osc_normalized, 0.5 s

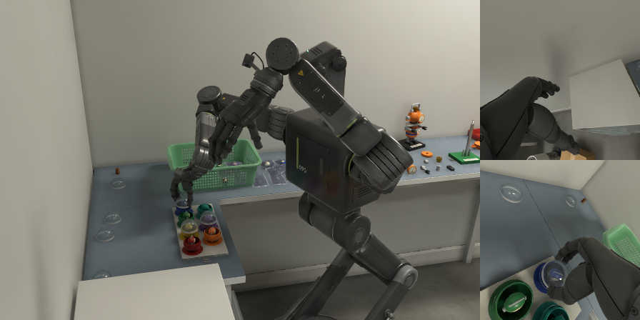R 337 -396 61, 1 2 -100, 25 -97 -1, 49, tips 14 14 125, 24 77 125, 6 78 125, -10 43 56, -22 41 51. L 484 198 517, 0 0 -100, -100 0 0, 96, tips 15 12 123, 21 -106 124, 4 -106 125, -13 -107 122, -28 -104 102. Base. Camera 1013 1034 952, -49 -76 -42, -84 54 0

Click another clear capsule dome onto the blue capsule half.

[-0.002, 0.003, -0.041, 0.000, 0.000, 0.000, 0.30, 0.001, 0.006, -0.004, 0.000, 0.006, 0.000, 0.000, 0.000, 0.000, 0.000, 0.000, 0.000, -0.003, 0.006, 0.000, -0.002, 0.003, 0.000, 0.000, 0.000, 0.000, -1.00, 0.000, 0.000, 0.000, 0.000, 0.000, 0.000, 0.000, 0.000, 0.000, 0.000, 0.000, 0.000, 0.000, 0.000, 0.000, 0.000, 0.000, 0.000]
